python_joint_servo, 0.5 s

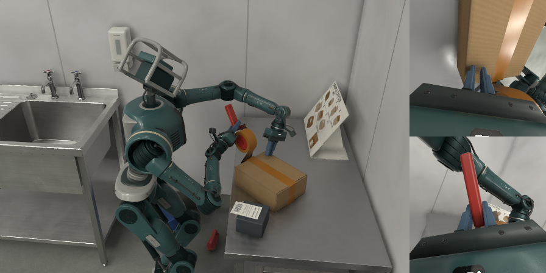R joints 48 9 -86 105 -67 -37 -111, 385 207 239, 51 78 36, 54 -61 58, 22. L joints 92 25 -103 58 -58 86 -22, 542 137 120, -27 -30 -91, -73 -56 40, 12. Torso joints 370. Base. Camera 373 -1465 1174, -7 85 -52, 100 7 -2
right.servo_j([0.840, 0.150, -1.509, 1.840, -1.164, -0.649, -1.945])
right.gripper.move(0.022)
left.servo_j([1.610, 0.434, -1.790, 1.014, -1.019, 1.500, -0.379])
left.gripper.move(0.012)
torso.move(0.370)
base.move(0.000, 0.000, 0.000)

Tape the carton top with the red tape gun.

right.servo_j([0.850, 0.117, -1.528, 1.842, -1.112, -0.670, -2.032])
right.gripper.move(0.000)
left.servo_j([1.616, 0.440, -1.790, 1.031, -1.025, 1.499, -0.367])
left.gripper.move(0.013)
